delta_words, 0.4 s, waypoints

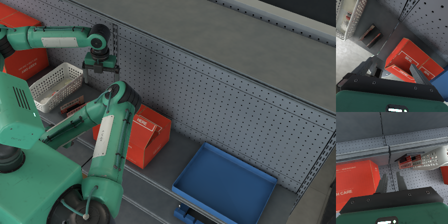R -293 1111 983, 35 40 85, -92 -3 40, 26. L -181 940 1084, 0 100 0, 99 0 -11, 110. Base. Camera 1182, 6 71 70, 100 -9 0

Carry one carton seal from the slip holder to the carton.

R left 3 down 6 away 3 tipaway 1 ccw 1 tipright 2 L up 1 near 1 open 1 B500500500
